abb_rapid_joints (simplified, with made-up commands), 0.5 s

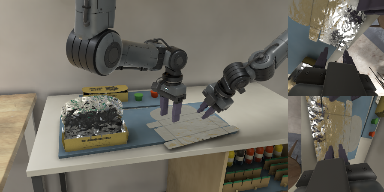R joints 33 40 -113 99 21 -46 -21, 297 -122 957, 48 22 -85, 77 35 53, 19. L joints 0 9 -43 88 -36 -79 14, 284 16 968, 1 0 -100, -91 -42 0, 50. Torso joints 758. Base. Camera -484 301 1387, 89 -22 -39, -23 -97 2
T_ROB_R: MoveAbsJ [33.4,40.2,-113.1,99.4,21.1,-45.9,-21.5], v10, fine, tool0;
T_ROB_R: g_MoveTo 19.1;
T_ROB_L: MoveAbsJ [0.2,8.7,-43.3,87.5,-36.1,-79.3,13.9], v10, fine, tool0;
T_ROB_L: g_MoveTo 50.1;
Set_torso [757.7];
Set_base [0.0,0.0,0.0];

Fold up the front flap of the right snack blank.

T_ROB_R: MoveAbsJ [33.5,40.1,-113.1,99.2,21.2,-46.0,-21.5], v200, fine, tool0;
T_ROB_L: MoveAbsJ [0.1,8.8,-43.1,87.6,-36.2,-79.3,13.9], v150, fine, tool0;
Set_base [-12.8,-11.3,-11.0];
